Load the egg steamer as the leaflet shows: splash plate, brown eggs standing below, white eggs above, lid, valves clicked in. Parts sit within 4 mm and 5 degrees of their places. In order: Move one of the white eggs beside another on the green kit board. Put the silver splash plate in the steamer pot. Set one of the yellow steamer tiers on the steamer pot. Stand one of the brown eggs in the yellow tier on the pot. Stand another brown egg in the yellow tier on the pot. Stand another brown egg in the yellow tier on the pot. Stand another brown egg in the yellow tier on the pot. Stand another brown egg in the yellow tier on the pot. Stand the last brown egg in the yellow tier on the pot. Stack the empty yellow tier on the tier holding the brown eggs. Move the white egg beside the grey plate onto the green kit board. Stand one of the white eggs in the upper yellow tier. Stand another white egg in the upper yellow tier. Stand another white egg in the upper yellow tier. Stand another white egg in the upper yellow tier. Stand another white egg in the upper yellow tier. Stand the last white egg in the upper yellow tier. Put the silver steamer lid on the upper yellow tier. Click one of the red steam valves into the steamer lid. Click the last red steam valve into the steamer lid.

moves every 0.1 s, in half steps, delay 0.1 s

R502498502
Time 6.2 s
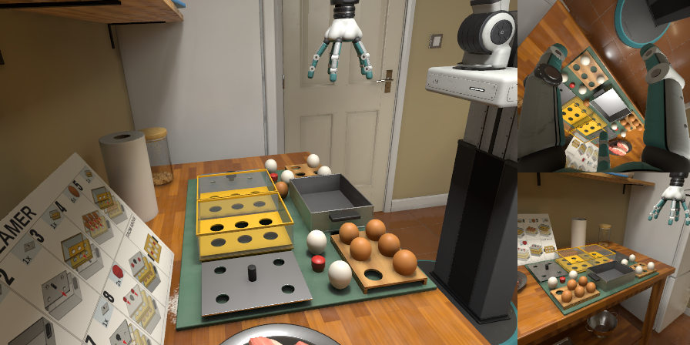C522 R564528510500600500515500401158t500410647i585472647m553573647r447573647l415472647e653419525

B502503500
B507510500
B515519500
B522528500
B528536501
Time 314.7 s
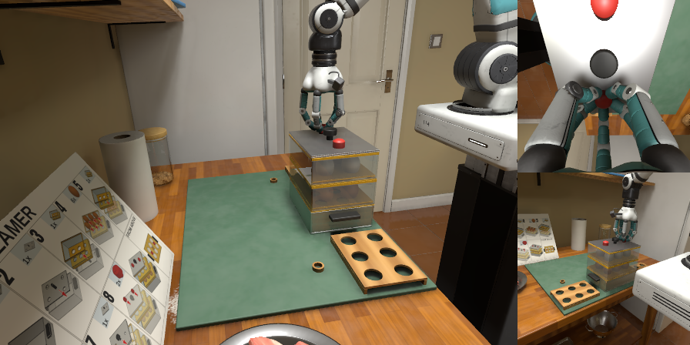C522 R541555464499600500429499571021t500482645i517495646m511515646r489515646l482494646e626435464

R502518502
R502520502
R504518502i463511470r523466465l537514468
Ri462512468m477468468r524467467l538512468
hold
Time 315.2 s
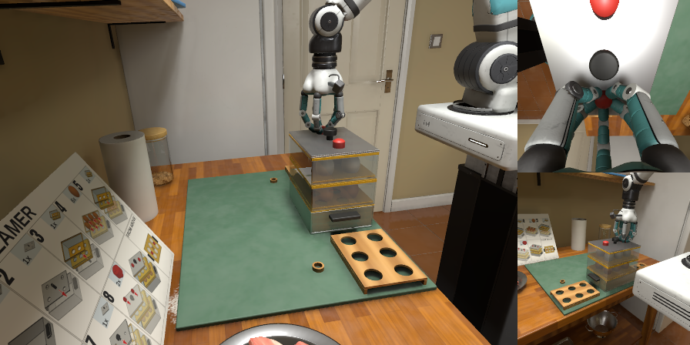C522 R541556464499600500429499571021t500482645i517495646m511515646r489515646l482494646e625435464

hold
R498500502500500500500
hold
hold
hold
R502498502
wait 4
Rt500516491i476507485m485480485r515479485l524508485
Rt500502499i497501499m498498499r502498499l503501499
Rt500499500i501500500m500501500r500501500l499500500
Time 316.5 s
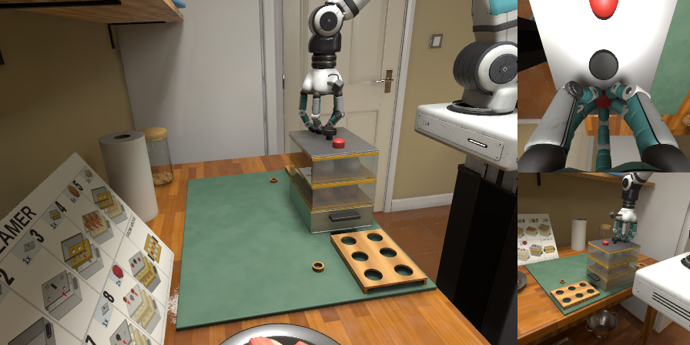C522 R541556464499600501429499571022t500481646i518495646m511515646r489516647l482494647e626435464

hold
Rt500500499i500500499m500500499r500500499l500500499
Rt500500499i500500499m500500499r500500499l500500499
Rt500496499i503499499m502503499r498503499l497499499
Rt500493500i507498500m504505500r496505499l494498500
Ri507497500m504505500r496505500l494498500
Rt500497501i504498501m502503501r498503501l496499501
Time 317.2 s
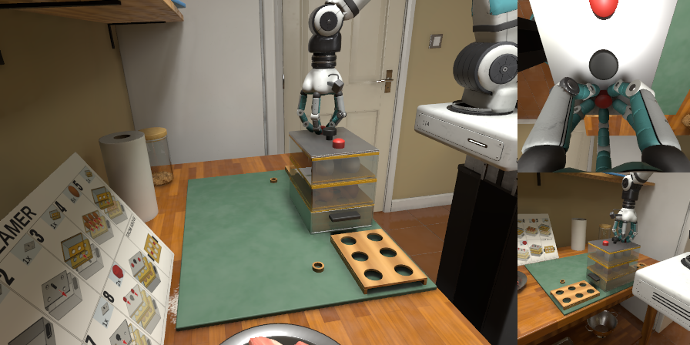C522 R541556464499600500429499571036t500473646i525492646m515520646r485521646l475492646e626435464

Rl499500501
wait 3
R502492502
R504482504500500498500t500498501i502500500m501502500r499501500l498499500
R502466518t500495501i505499500m503505500r497504500l495498500
R497454538t500491500i508497500m505507500r495507500l492497500
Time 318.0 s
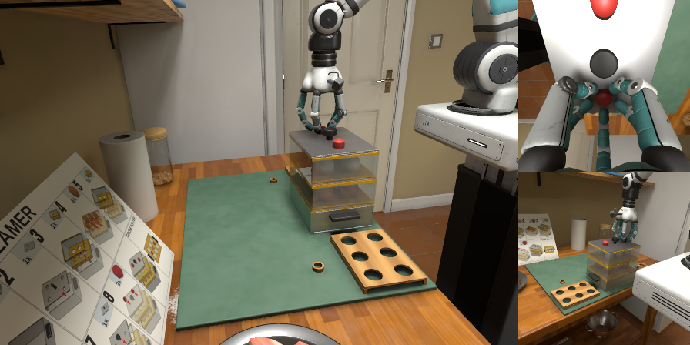C522 R541553465500600501429500571040t500472647i527491647m516522647r484523647l474491647e627435465

R492456568t500489500i510497500m507509500r493509500l490497500
R488464591t500490500i510497500m506508500r494508500l490497500
R488470597t500494500i507498500
R488474589500500500500
R490480569
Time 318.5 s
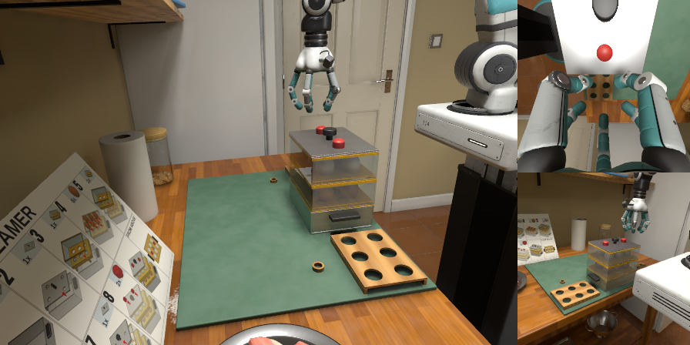C522 R538543486500600500429500571065t500459647i539488647m524533647r476533647l461487647e627435468

R494484548
R498490526
R499496512
R502498504
R502498502
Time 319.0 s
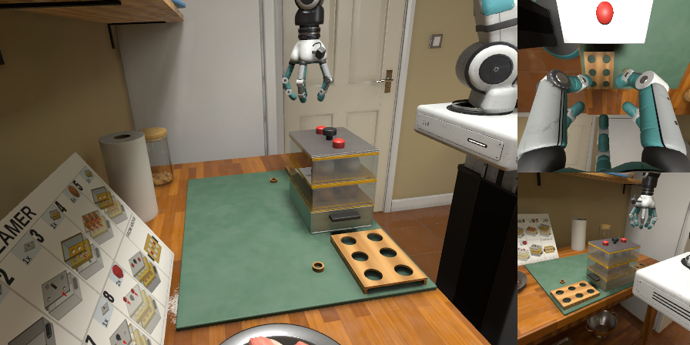C522 R537540495500600500429500571067t500459647i540487647m524533647r476533647l461487647e626435469

hold
hold
hold
hold
hold
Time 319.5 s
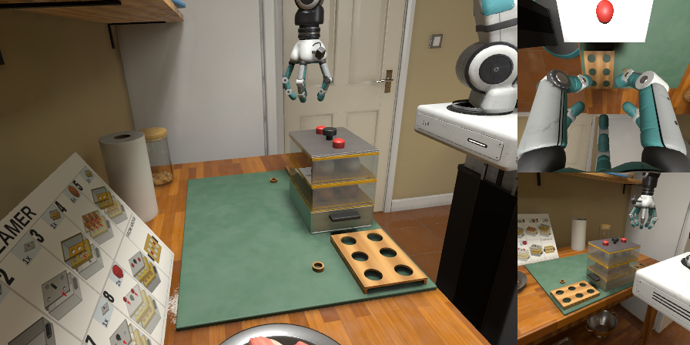C522 R537540495500600500429500571067t500459647i540487647m524533647r476533647l461487647e626435469

hold
hold
hold
hold
hold
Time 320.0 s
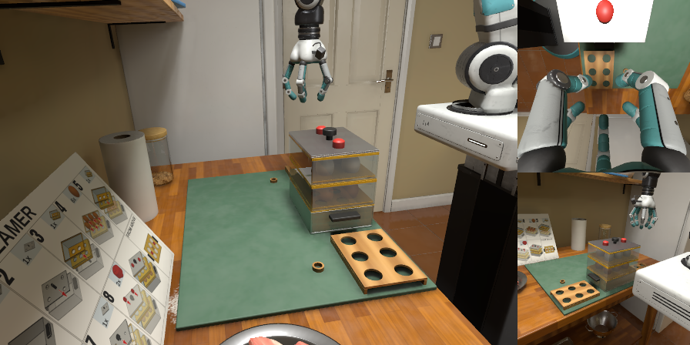C522 R537540495500600500429500571067t500459647i540487647m524533647r476533647l461487647e626435469

done
